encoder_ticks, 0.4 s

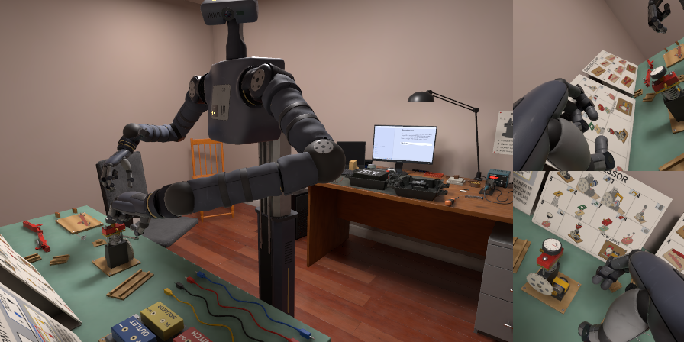R joints 3 56 -20 127 52 -55 27, 428 -201 1076, -4 29 -96, 94 33 6, 52, tips 15 13 124, 24 80 126, 7 80 125, -10 40 66, -21 39 59. L joints 19 59 -41 102 128 -30 -78, 497 183 1073, 28 -49 -82, -41 71 -57, 11, tips 18 -28 106, 18 -66 108, 7 -43 75, -10 -40 66, -21 -39 60. Torso joints 905. Base. Camera 637 978 1383, -54 -81 -23, -83 56 -2
2082,2688,1822,3490,2640,1424,2357,52,15,13,124,24,80,126,7,80,125,-10,40,66,-21,39,59,2263,2721,1586,3206,3506,1712,1157,11,18,-28,106,18,-66,108,7,-43,75,-10,-40,66,-21,-39,60,905,0,0,2048

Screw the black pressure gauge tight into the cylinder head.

2034,2753,1851,3455,2784,1519,2245,52,15,13,124,24,80,126,7,80,125,-10,41,65,-22,40,60,2262,2721,1586,3206,3506,1712,1157,11,18,-28,106,18,-65,108,7,-43,74,-10,-40,65,-21,-39,60,905,0,0,2048
